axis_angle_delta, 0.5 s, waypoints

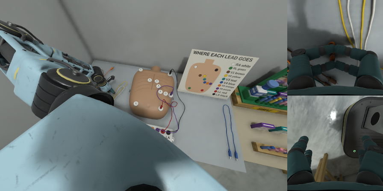R -52 -290 510, -5 0 -100, -5 100 0, 112, tips 19 -66 131, 19 66 131, -19 66 131, -19 -66 131. L 214 479 785, 2 0 -100, -4 -100 0, 0, tips 19 5 109, 19 -6 110, -19 -6 106, -19 6 106. Base. Head 40 62. Camera 99 43 1440, 36 30 -88, 64 -77 0

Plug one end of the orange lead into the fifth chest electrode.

right position: 0.0 0.0 0.0; rotation: 0.67 0.74 0.08 0.3; thumb: 0.0 0.0 0.0; index: 0.0 0.0 0.0; middle: 0.0 0.0 0.0; ring: 0.0 0.0 0.0
left position: 0.0 0.1 0.1; gripper: 2.2; thumb: 0.0 1.5 0.0; index: 0.0 -1.4 -0.1; middle: 0.0 -1.4 0.3; ring: 0.0 1.3 0.4
base: 0.0 0.0 0.0
